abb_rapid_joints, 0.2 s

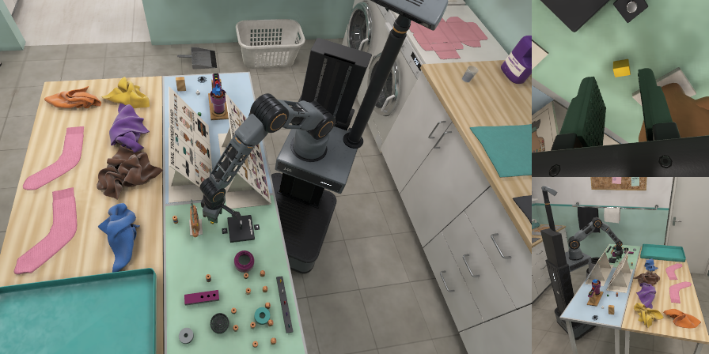R joints 30 47 96 0 37 57, 480 -240 73, 0 0 -100, 100 5 0, 32. Torso joints 558. Base. Camera 1064 115 1347, -54 -16 -83, -37 92 7
MoveAbsJ [29.8,46.9,96.3,-0.1,36.6,57.3], vmax, fine, tool0;
g_MoveTo 31.9;
Set_torso [557.8];
Set_base [0.0,0.0,0.0];

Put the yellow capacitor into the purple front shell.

MoveAbsJ [30.1,49.5,95.3,0.0,35.0,57.0], vmax, fine, tool0;
Set_base [0.2,0.0,0.0];
